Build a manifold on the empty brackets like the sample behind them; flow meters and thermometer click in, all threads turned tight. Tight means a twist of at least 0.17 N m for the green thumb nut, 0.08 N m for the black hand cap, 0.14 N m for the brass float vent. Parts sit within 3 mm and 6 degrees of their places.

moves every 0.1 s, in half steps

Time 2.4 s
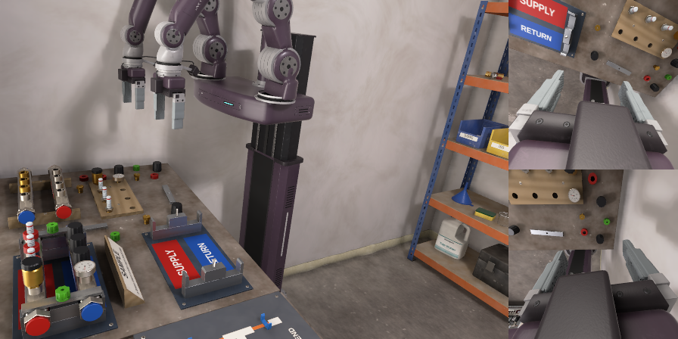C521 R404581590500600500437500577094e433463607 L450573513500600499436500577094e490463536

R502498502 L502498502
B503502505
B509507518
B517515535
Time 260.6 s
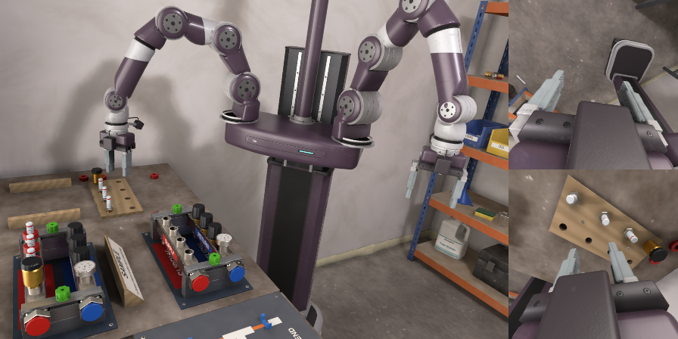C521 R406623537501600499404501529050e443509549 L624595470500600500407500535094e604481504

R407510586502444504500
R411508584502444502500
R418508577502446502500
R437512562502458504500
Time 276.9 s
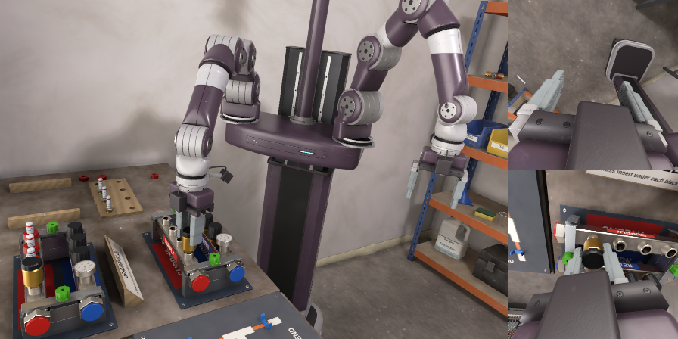C521 R477619442500600500433499575034e487522497 L625595470500600500407500535094e603481505

R496498502500620500500
R494498503500620500500
R494498503500618500500
R494498503500620500500
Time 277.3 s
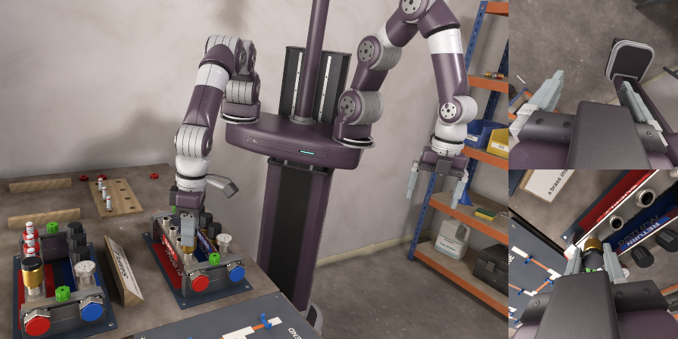C521 R477619442500600500516500599034e487522497 L625595470500600500406500535094e603481505

R494498503500618500500
R494498503500620500500
R494498503500620500500
R494498505500618500500
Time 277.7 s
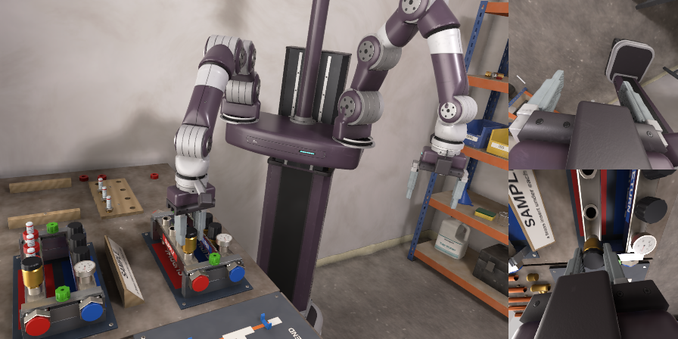C521 R477619441500600500587500550034e487522497 L625595470500600500407500535094e603481505

R494498505500610500500
R494498505500570500500
hold
R496498504500506500500
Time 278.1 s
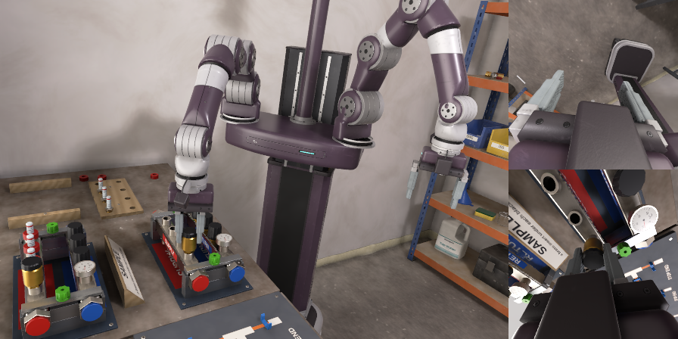C521 R477619441500600500599500511034e487522497 L625595470500600500407500535094e603481505

hold
hold
R496498504500500500510
hold
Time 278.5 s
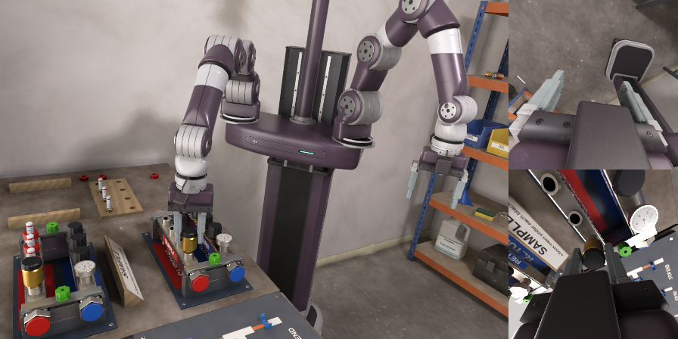C521 R477619442500600500599500510044e487522497 L625595470500600500407500536094e603481505

hold
R498498502
R500498502500492500500
R500498502500452500500
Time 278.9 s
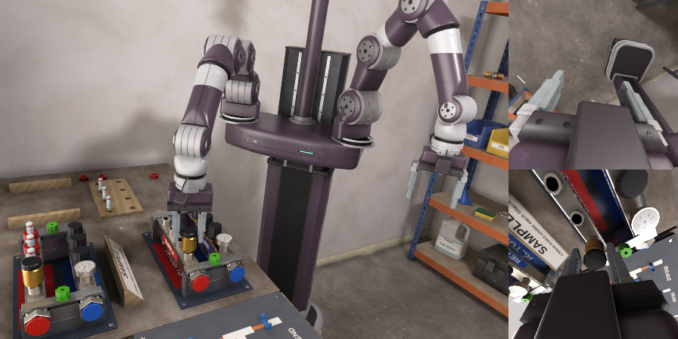C521 R477619442500600500598500518044e486522497 L625595470500600500407500536094e603481505

R498498502500410500500
R498498502500392500500
R498498502500386500500
R500498502500384498500
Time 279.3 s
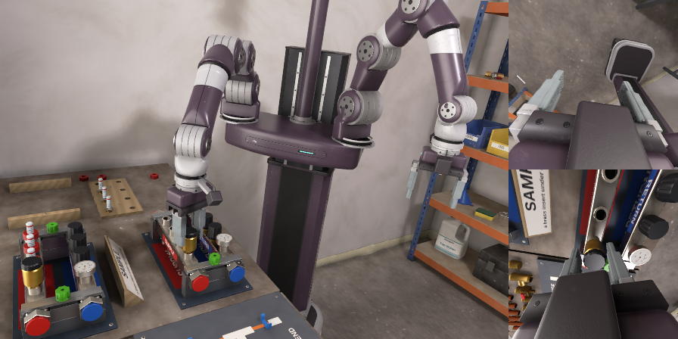C521 R477619442500600501554500584044e487522497 L625595470500600500407500535094e603481505

R500498504500386498500
R498498504500386500500
R498498502500386500500
R498498502500384500500
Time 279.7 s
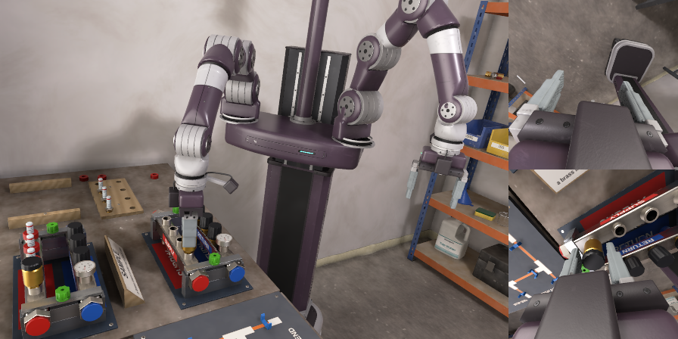C521 R477619442500600501470499596044e487522497 L625595470500600500407500535094e603481505

R498500502500386498500
R500500502500386498500
R500498504498386500500
R498496504498386500500
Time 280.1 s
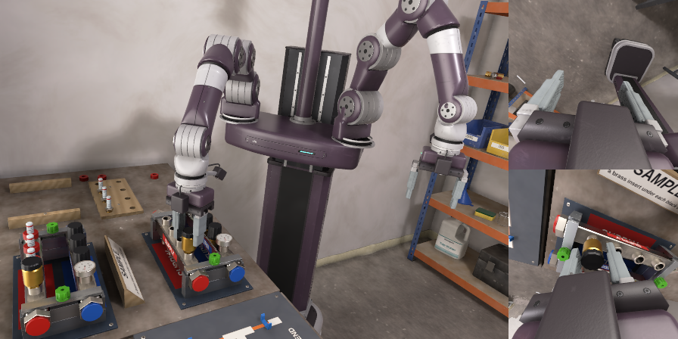C521 R477619442500600500408500539044e486521497 L625595470500600500407500535094e603481505

R498498502500386500500
R498498500500386500500
R500498502500386500500
R500498504500384500500
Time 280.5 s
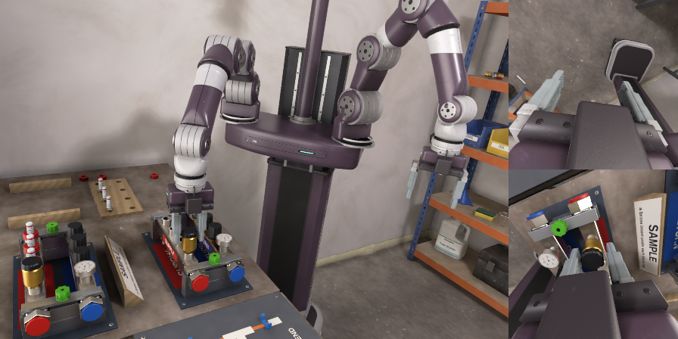C521 R477619442500600501411500455044e486522497 L625595470500600500407500535094e603481505

R498498504500386500500
R498498502498386500500
R498498502498386500500
R498498502500386500500
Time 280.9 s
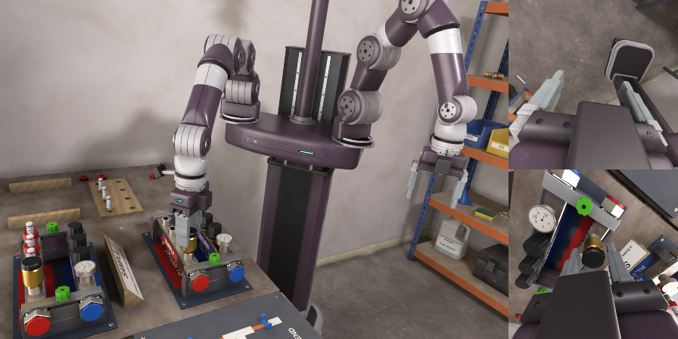C521 R477619442500600500477500403044e486521497 L625595470500600500407500535094e603481505

R500498502500386500500
R500498502500386500500
R498498504500388500500
R498498502498388500500
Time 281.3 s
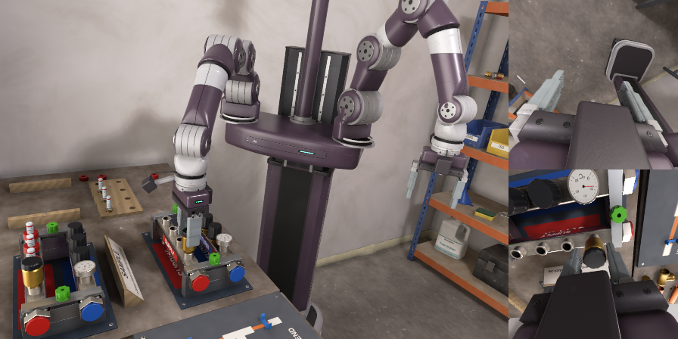C521 R477619442500600501560501420044e487521497 L625595470500600500407500535094e603481505

R498498502498390498500
R500498502500422500500
R500498502500456500485
R498500502500482500500
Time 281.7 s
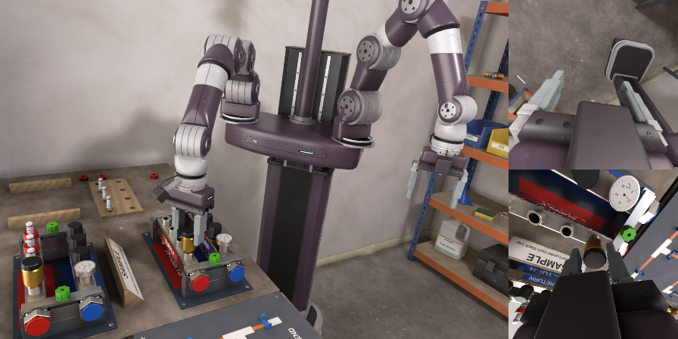C521 R477619442500600500591500459034e487521497 L625595470500600500406500535094e603481505

hold
hold
R496498504500510500500
R496498504500550500495
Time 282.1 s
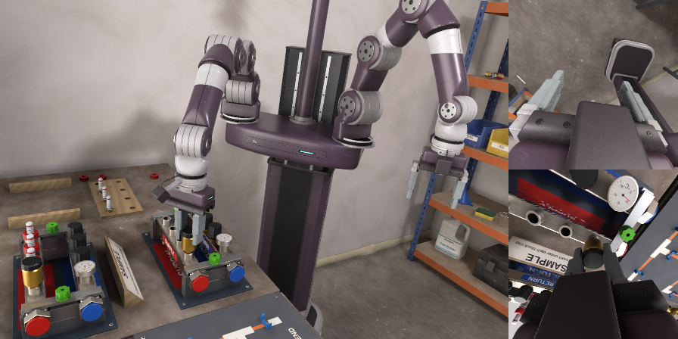C521 R477619442500600500588500453033e487521497 L625595470500600500406500535094e603481505

R496500504500594500500
R496500504500616500500
R496500504500620500500
R494500505500618500500
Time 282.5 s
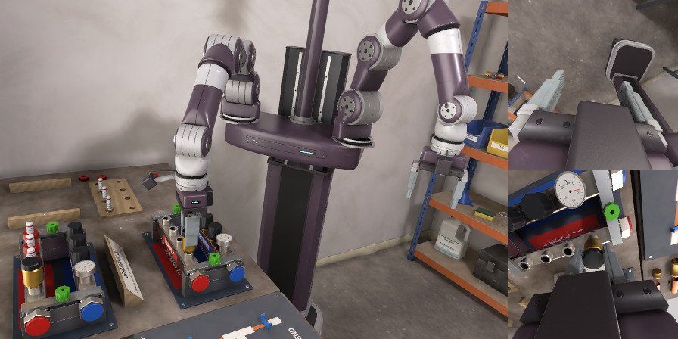C521 R477619442500600500524500403033e487521497 L625595470500600500407500535094e603481505

R494500505500618500500
R494500505500620500500
R496500504502618500500
R496500504502620500500
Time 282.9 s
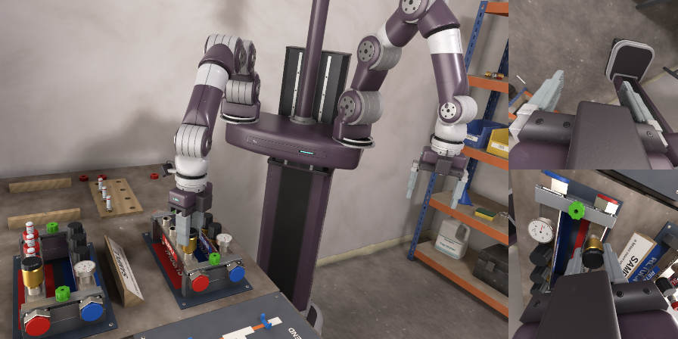C521 R477619442500600500439500420033e487521497 L625595470500600500407500535094e603481505

R494500505502618500500
R494500505502618500500
R494500505502618500500
R494500505502620500500
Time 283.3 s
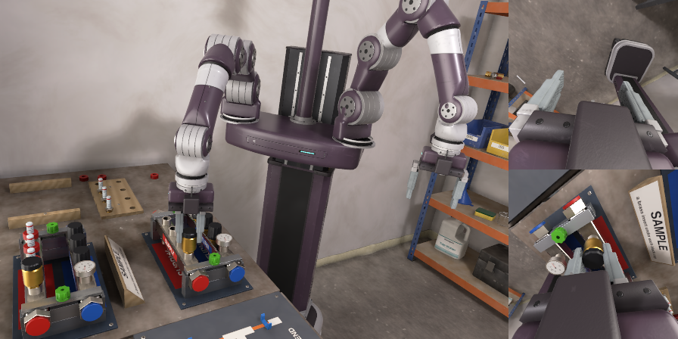C521 R477619442500600500400500496033e487521497 L625595470500600500406500535094e603481505

R494500505502620500500
R494500505500620500500
R494500505500620500500
R494500505500620500500
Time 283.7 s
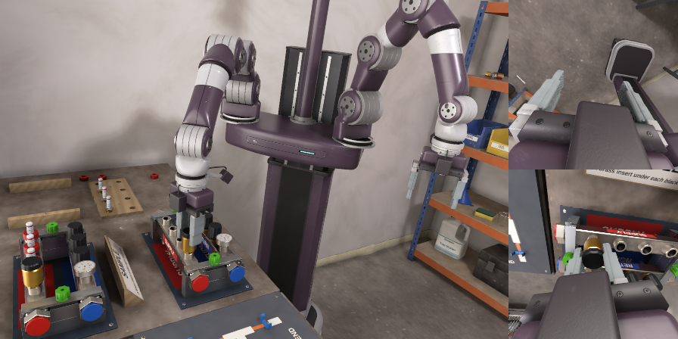C521 R477619442500600500435500576033e487521497 L625595470500600500407500535094e603481505

R494500505500618500500
R494500505500618500500
R494500505500620500500
R494500505500620500500
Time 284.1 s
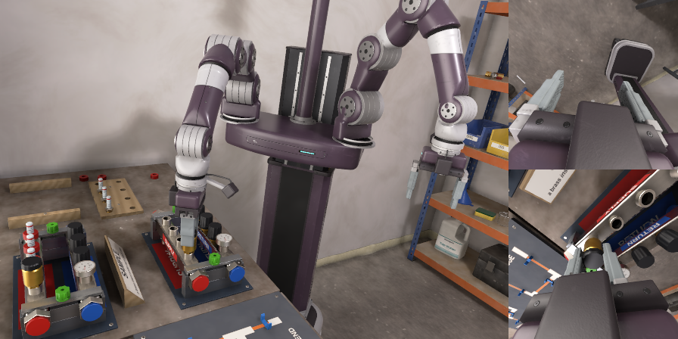C521 R477619442500600500517500599033e487521497 L625595470500600500407500535094e603481505

R494500505500618500500
R494500505500618500500
R494500505500618500500
R494500505500620500500
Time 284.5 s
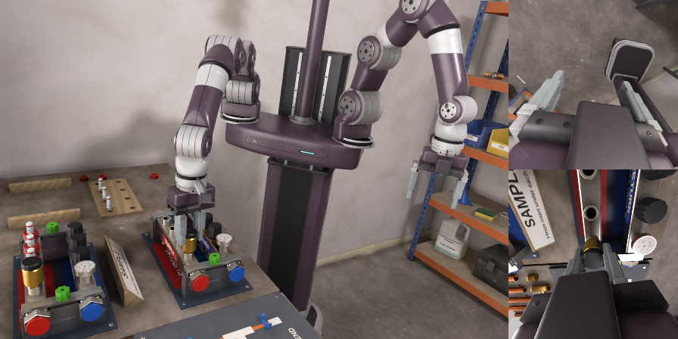C521 R477619442500600500587500550033e487522497 L625595470500600500407500535094e603481505

R494500505500612500500
R494500505500572500500
hold
R494498505500506500500
